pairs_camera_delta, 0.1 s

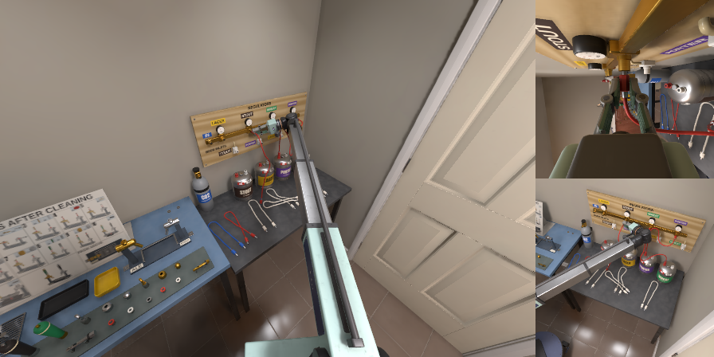R -74 -279 1071, -96 28 7, 24 63 74, 15. Head -4 38. Camera 865, 0 -79 -62

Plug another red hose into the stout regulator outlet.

position x=-5 y=-5 z=+11 rotation rx=+0.3 ry=+0.7 rz=+1.0 grip=-15 | head pan=-0.2 tilt=+0.0
